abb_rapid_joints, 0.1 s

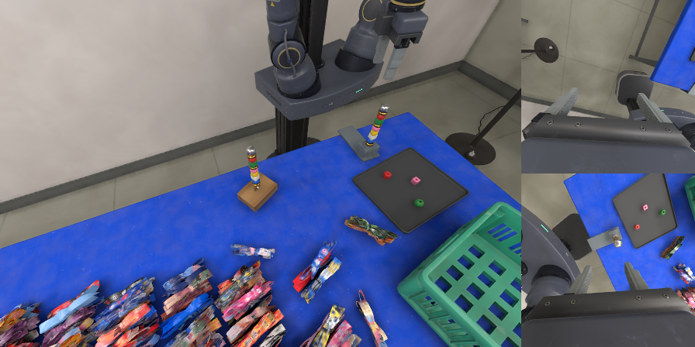R joints -62 11 -41 100 -12 79 142, 370 -134 285, 0 0 -100, 89 -46 0, 60. L joints 11 7 -3 78 -19 90 -14, 406 400 323, 0 0 -100, 0 -100 0, 110. Torso joints 536. Base. Camera 698 -641 607, -54 25 -80, 51 86 -8
T_ROB_R: MoveAbsJ [-62.3,11.0,-40.9,100.3,-11.6,79.1,142.1], vmax, fine, tool0;
T_ROB_R: g_MoveTo 60.4;
T_ROB_L: MoveAbsJ [10.6,7.3,-2.8,78.4,-19.1,89.6,-14.1], vmax, fine, tool0;
T_ROB_L: g_MoveTo 110.0;
Set_torso [536.1];
Set_base [0.0,0.0,0.0];

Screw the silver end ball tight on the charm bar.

Stop;
